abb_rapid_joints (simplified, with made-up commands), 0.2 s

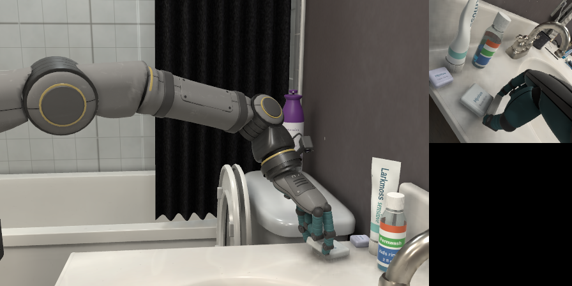R joints -15 74 13 32 128 -72 -69, 674 97 25, 18 6 -98, 29 -96 -1, 22, tips 13 15 104, 13 62 105, 5 38 52. Torso joints 516. Camera 457 -520 313, 9 97 -20, 100 -9 0
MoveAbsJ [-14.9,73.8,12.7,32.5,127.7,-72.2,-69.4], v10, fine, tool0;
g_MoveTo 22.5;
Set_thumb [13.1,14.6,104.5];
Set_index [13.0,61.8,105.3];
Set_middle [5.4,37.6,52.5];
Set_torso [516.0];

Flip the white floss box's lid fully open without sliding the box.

MoveAbsJ [-14.9,73.8,12.6,32.6,127.6,-71.9,-69.3], v10, fine, tool0;
g_MoveTo 21.0;
Set_thumb [13.1,13.6,104.5];
Set_index [13.0,62.8,105.3];
Set_middle [5.4,37.7,52.4];
